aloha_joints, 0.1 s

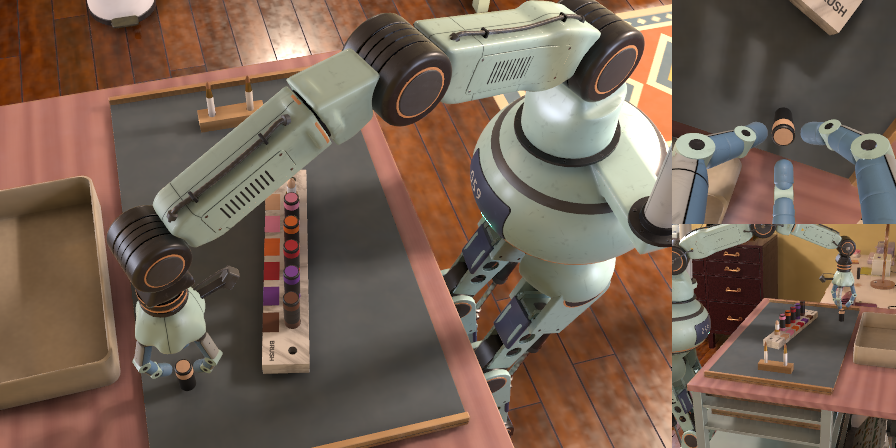R joints -19 60 48 -1 68 -62, 640 222 86, -1 0 -100, 15 99 0, 35, tips 0 -25 147, 22 13 146, -22 13 147. Torso joints 317. Base. Camera 596 783 1073, -18 -58 -79, -96 27 2
[-0.328, 1.048, 0.842, -0.018, 1.188, -1.085, 0.24, 0.000, -0.025, 0.147, 0.022, 0.013, 0.146, -0.022, 0.013, 0.147, 0.317, 0.000, 0.000, 0.000]

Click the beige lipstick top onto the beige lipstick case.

[-0.328, 1.053, 0.839, -0.017, 1.181, -1.085, 0.25, 0.000, -0.025, 0.147, 0.022, 0.013, 0.146, -0.022, 0.012, 0.147, 0.317, 0.000, 0.000, 0.000]
